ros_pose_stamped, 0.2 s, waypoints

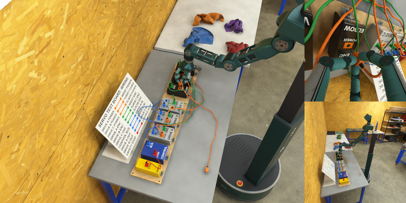R 541 238 126, -12 58 -80, -28 76 59, 8, tips 0 -5 147, 14 8 151, -14 8 150. Base. Camera -354 1190 1556, 49 -38 -78, -66 -75 -5
pose: {position: {x: 0.5408, y: 0.2385, z: 0.1260}, orientation: {x: 0.156, y: -0.937, z: -0.312, w: 0.011}}
gripper: {position: 0.0084}
thumb: {thumb_x: 0.0000, thumb_y: -0.0053, thumb_z: 0.1468}
index: {index_x: 0.0143, index_y: 0.0083, index_z: 0.1508}
middle: {middle_x: -0.0136, middle_y: 0.0078, middle_z: 0.1504}
base: {forward: 0.0000, left: 0.0000, turn_left: 0.000}

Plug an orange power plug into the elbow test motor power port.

pose: {position: {x: 0.5405, y: 0.2375, z: 0.1182}, orientation: {x: 0.151, y: -0.939, z: -0.309, w: 0.012}}
gripper: {position: 0.0209}
thumb: {thumb_x: 0.0000, thumb_y: 0.0122, thumb_z: 0.1344}
index: {index_x: -0.0198, index_y: -0.0108, index_z: 0.1234}
middle: {middle_x: 0.0195, middle_y: -0.0112, middle_z: 0.1232}
